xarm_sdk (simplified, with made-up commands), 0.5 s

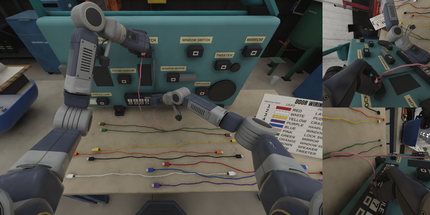R 655 21 136, 70 0 -71, -16 97 -15, 0, tips 27 45 120, 15 66 126, 7 45 63, -10 43 56, -22 42 51. L 649 81 447, 69 -2 -73, 4 100 1, 3, tips 14 -35 124, 17 -60 125, 7 -45 62, -10 -43 56, -22 -41 51. Base. Head 0 48. Camera 111 2 711, 67 0 -74, 0 -100 0
right.set_servo_cartesian([655.3, 21.3, 135.7, -167.8, 43.0, -162.0])
right.set_gripper_position(0)
right.move_thumb(27.4, 44.9, 120.0)
right.move_index(14.7, 66.0, 126.2)
right.move_middle(6.6, 44.9, 63.1)
right.move_ring(-10.1, 43.4, 55.8)
right.move_little(-22.1, 42.0, 51.1)
left.set_servo_cartesian([649.5, 80.6, 447.4, 179.4, 43.3, 177.4])
left.set_gripper_position(25)
left.move_thumb(14.4, -34.7, 123.9)
left.move_index(16.8, -60.1, 125.3)
left.move_middle(6.7, -45.0, 62.4)
left.move_ring(-10.1, -43.4, 55.8)
left.move_little(-21.8, -41.4, 51.0)
base.move(0.0, 0.0, 0.0)
head.move(0.0, 48.0)

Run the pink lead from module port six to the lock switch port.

right.set_servo_cartesian([660.7, 15.7, 135.0, -167.5, 43.4, -162.4])
right.move_thumb(18.6, 61.5, 112.2)
right.move_index(21.2, 30.7, 110.2)
right.move_middle(6.6, 44.4, 63.2)
right.move_ring(-10.2, 43.6, 55.6)
right.move_little(-21.7, 42.1, 51.2)
left.set_servo_cartesian([651.7, 81.3, 447.6, 179.2, 43.4, 177.3])
left.set_gripper_position(0)
left.move_thumb(16.5, -62.8, 112.0)
left.move_index(21.3, -29.8, 109.9)
left.move_middle(6.6, -45.0, 62.3)
left.move_ring(-10.3, -43.2, 55.8)
left.move_little(-21.0, -40.6, 51.9)
base.move(-0.3, 0.0, 0.0)
head.move(0.2, 48.0)
